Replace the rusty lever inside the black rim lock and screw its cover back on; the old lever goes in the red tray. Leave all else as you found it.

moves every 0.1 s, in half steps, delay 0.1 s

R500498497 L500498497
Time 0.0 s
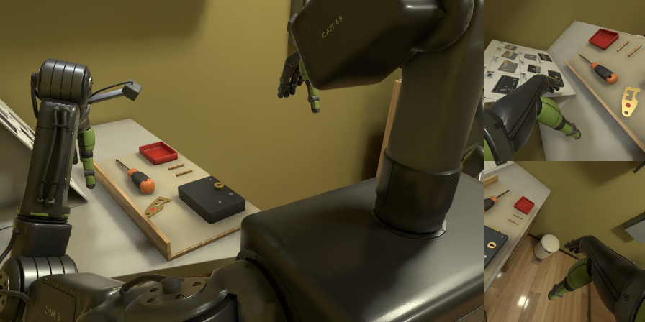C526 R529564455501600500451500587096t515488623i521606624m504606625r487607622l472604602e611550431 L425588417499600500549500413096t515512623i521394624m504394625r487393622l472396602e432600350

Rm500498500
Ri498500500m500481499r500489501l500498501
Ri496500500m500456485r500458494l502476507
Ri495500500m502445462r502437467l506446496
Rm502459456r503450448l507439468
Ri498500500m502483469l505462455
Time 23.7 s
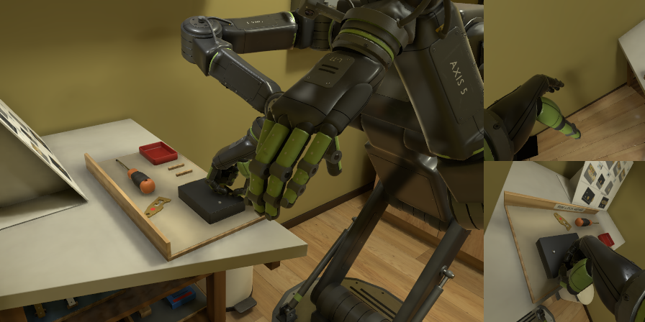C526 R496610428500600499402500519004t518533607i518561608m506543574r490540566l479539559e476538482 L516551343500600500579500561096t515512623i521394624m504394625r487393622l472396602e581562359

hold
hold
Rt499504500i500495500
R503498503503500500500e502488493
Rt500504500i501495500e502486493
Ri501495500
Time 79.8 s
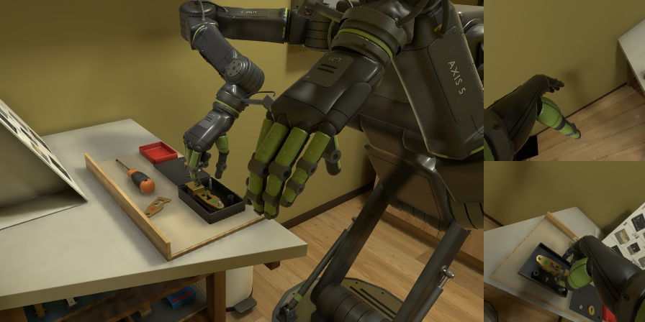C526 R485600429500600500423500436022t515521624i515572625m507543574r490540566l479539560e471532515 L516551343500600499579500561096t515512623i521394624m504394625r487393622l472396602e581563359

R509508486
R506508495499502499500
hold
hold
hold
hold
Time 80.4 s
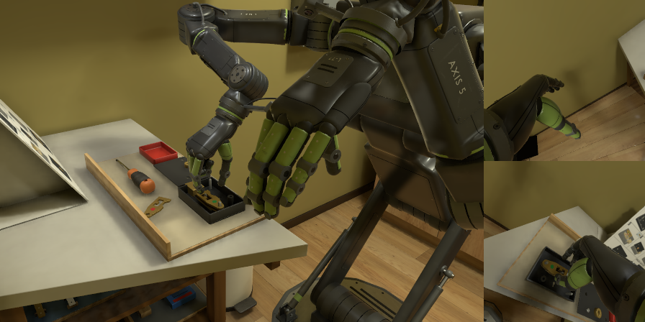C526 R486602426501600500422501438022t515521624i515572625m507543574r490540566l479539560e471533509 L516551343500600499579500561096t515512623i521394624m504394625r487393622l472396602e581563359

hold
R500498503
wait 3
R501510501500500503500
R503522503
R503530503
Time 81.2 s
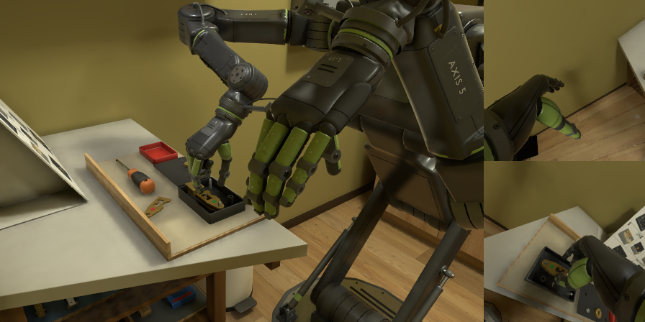C526 R486602426500600500422500438022t515521624i515572625m507543574r490540566l479539560e471534509 L516551343500600499579500561096t515512623i521394624m504394625r487393622l472396602e581563359

R501530501
R503524500
R503514500
R501506501
hold
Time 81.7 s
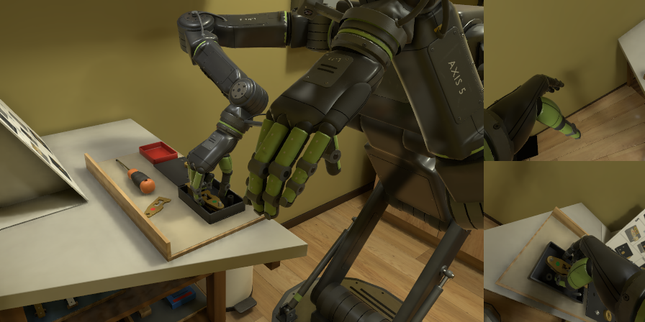C526 R486610426500600500422500438021t515521624i515572625m507543574r490540566l479539560e471538508 L516551343500600499579500561096t515512623i521394624m504394625r487393622l472396602e581563359

hold
Rt501505500i500496500
hold
Rt500504500i500496500
Rt500500501i500496500
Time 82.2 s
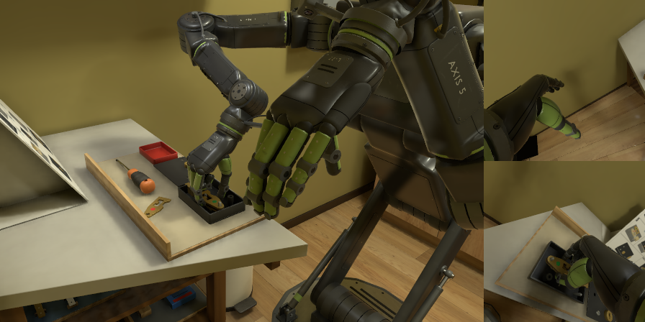C526 R486610426500600500422500438016t515525624i515568625m507543574r490540566l479539560e471538508 L516551343500600499579500561096t515512623i521394624m504394625r487393622l472396602e581563359

Rt500499500i499500500
Rt500504499i500496499m500500499r500500499l500500499
Rt501509498i501492498m500500497r500500497l500500497
Rt501511497i502489497l501500497
Rt501510498m500500497r500500497
Rt500510498i501489497m500500497r500500497l501501497
Rm500500497
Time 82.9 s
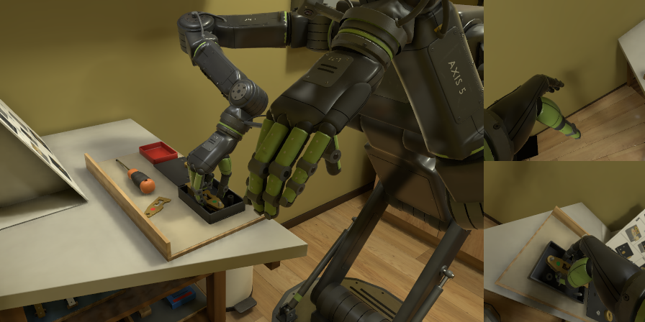C526 R486610426500600500422500438014t515526624i516566625m507543571r490540563l479539557e471538508 L516551343500600499579500561096t515512623i521394624m504394625r487393622l472396602e581563359

Rm500500497r500500497l500500498
Rt501511498m500500497r500500497l500500498
hold
Rm500500497r500501497l500501498
R501496501
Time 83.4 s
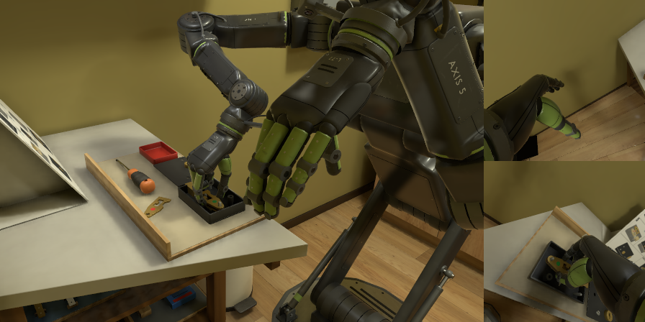C526 R486610426500600500422500438014t515526624i515566625m507543566r490540558l479540553e471538508 L516551343500600499579500561096t515512623i521394624m504394625r487393622l472396602e581563359

R501492501
R501488501m500501498r499501499l500501499
R501482501e500484497
R501478501
R503470500m500501499r500502499
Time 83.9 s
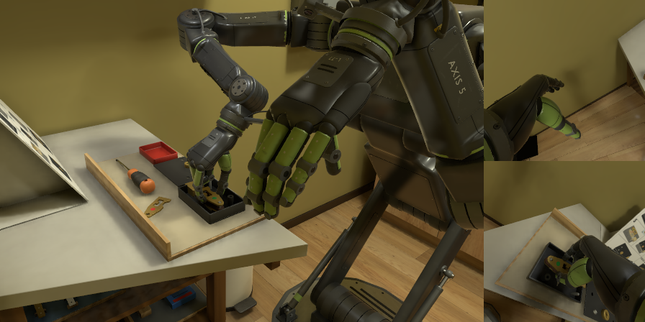C526 R486607426500600500422500438014t515526624i515566625m507544563r490542556l478541551e471536508 L516551343500600499579500561096t515512623i521394624m504394625r487393622l472396602e581563359

R503466500
R501468501
R501474501
R501484501
hold
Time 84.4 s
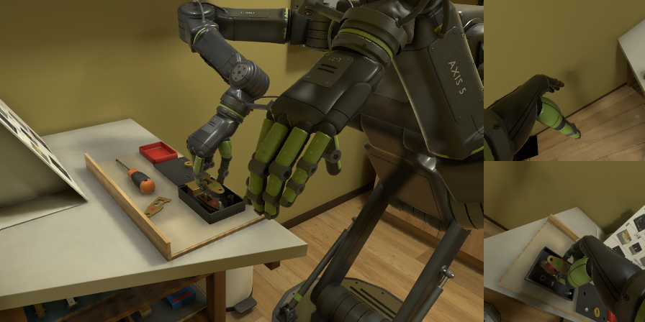C526 R486600426500600500422500438015t515526624i515566625m507545562r490543556l478541551e471532509 L516551343500600499579500561096t515512623i521394624m504394625r487393622l472396602e581563359

hold
hold
R494498511
R484500525500498500500
R472500541500494500500
R460500554500494500500
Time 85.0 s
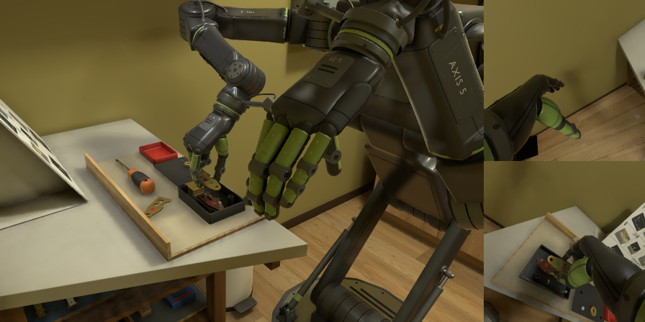C526 R484600430500600500422500437015t515526624i515566625m507545562r490543556l478541551e471531512 L516551343500600500579500561096t515512623i521394624m504394625r487393622l472396602e581563359

R451500565499492501500
R446500572499492501500
R446500575500492500500
R446500572500492500500e532496592
R448502571500492500500e535496584
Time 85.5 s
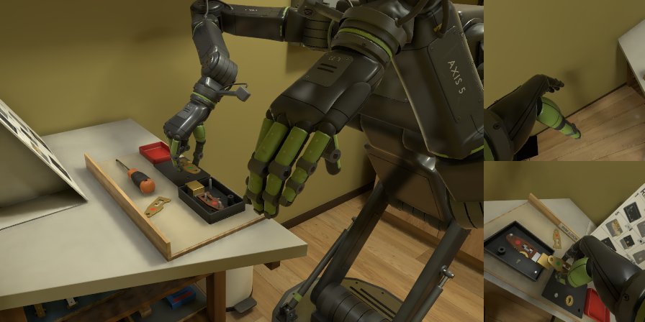C526 R469601448500600500427500431015t515526624i515566625m507545562r490543556l478541551e476532537 L516551343500600499579500561096t515512623i521394624m504394625r487393622l472396602e581563359

R449502569500492500500e537500574
R456504558500494500500
R468508545500494500500
R480510529
R491508514
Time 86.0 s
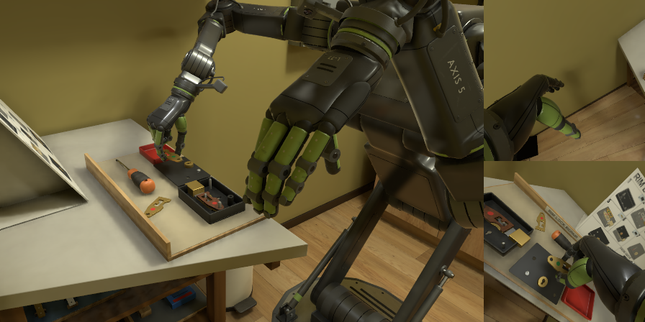C526 R458603464500600500432500427015t515526624i515566625m507545562r490543556l478541551e485532555 L516551344500600499579500561096t515512623i521394624m504394625r487393622l472396602e581563359

R498502504
R501498501
hold
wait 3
R504496499
hold
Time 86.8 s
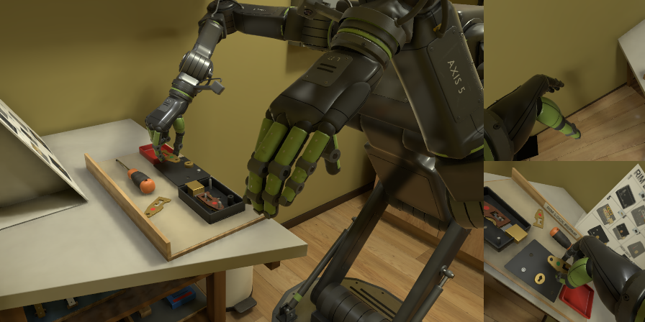C526 R457604465500600500432500427015t515526624i515566625m507545562r490543556l478541551e486533557 L516551343500600499579500561096t515512623i521394624m504394625r487393622l472396602e581563359

R503496497
hold
hold
R503498500
R503502500
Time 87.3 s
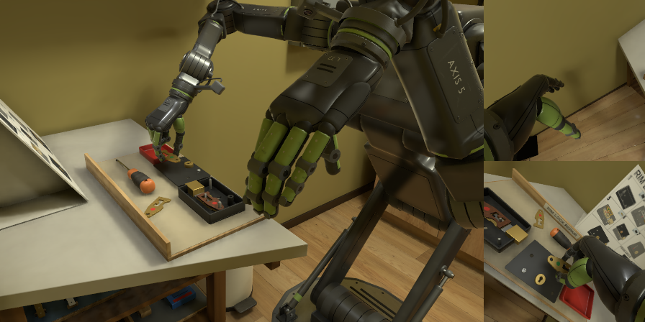C526 R457604465500600500432500427015t515526624i515566625m507545562r490543556l478541551e486533556 L516551343500600499579500561096t515512623i521394624m504394625r487393622l472396602e581563359

R503508500
R501514501
R501520501500498500500
R501520501
R501512501
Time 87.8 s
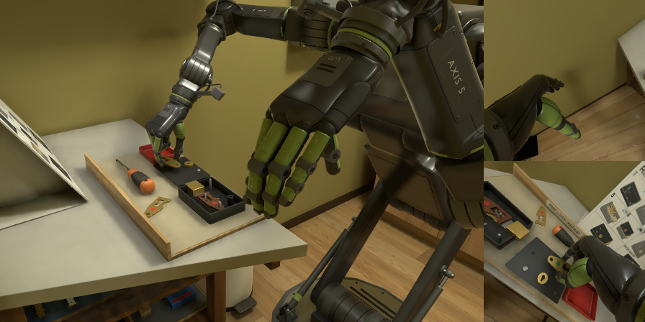C526 R457608465500600500433500426015t515526624i515566625m507545562r490543556l478541551e485533556 L516551343500600499579500561096t515512623i521394624m504394625r487393622l472396602e581563359

R503504500t501506499i501495499
Rt500499500i500499500
Rt500498500i500502500
R503498500t500497500i500503500
hold
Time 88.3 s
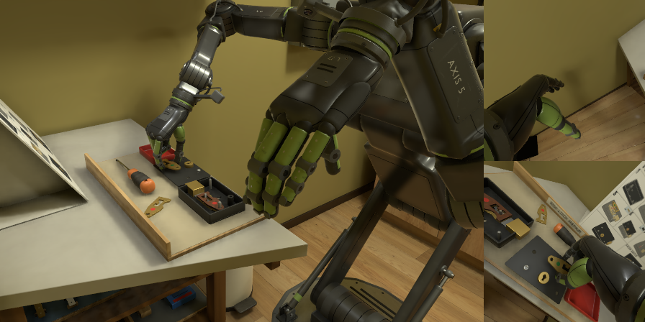C526 R457610465500600500433500426018t515524625i515568625m507545562r490543556l478541551e485534555 L516551343500600499579500561096t515512623i521394624m504394625r487393622l472396602e581563359

Rm500499502r500499502l500499502
Rt500499500
Rt500499500
Rm500500501
Rt500498500
hold
Rt500499500
hold
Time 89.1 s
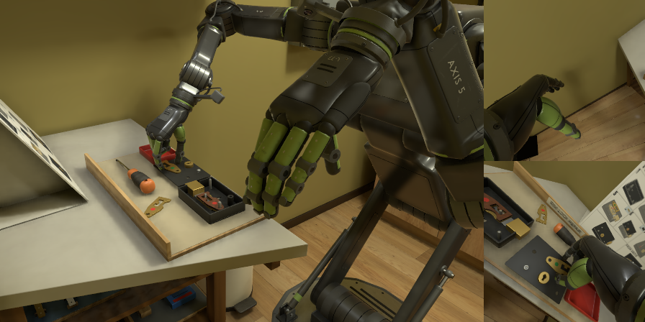C526 R457610465500600500433500426021t515521624i515570625m507544565r490542558l478540553e485534555 L516551343500600499579500561096t515512623i521394624m504394625r487393622l472396602e581563359

R501494499t500501500
R503488497500502500500
R508480491i500501500m500500503r500500502l501500502
R518474478500504500500m500500506l501499504
R530474462501506501500m499499507r500497504
R544476444501506501500m499500505r500498504l500499504
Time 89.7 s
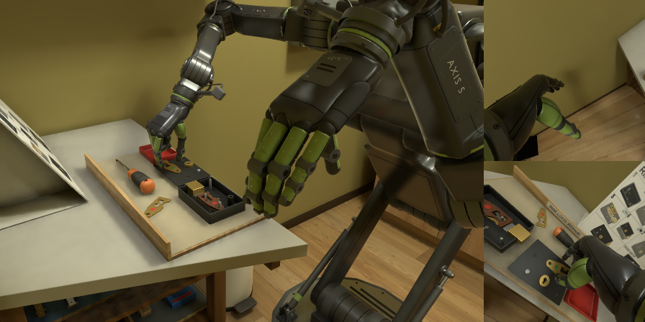C526 R458606463500600500431500427020t515522624i515570625m507544568r490542559l478540555e484533554 L516551344500600499579500561096t515512623i521394624m504394625r487393622l472396602e581563359

R555484432500508500500t500499500i500501500m500499503r500498504e463490426
R561490424500508500500i500501500m500500502r500500502
R563496420500508500500m500500502r500500502l501500501
R564498421500510500500
R559498425500510500500r500500502
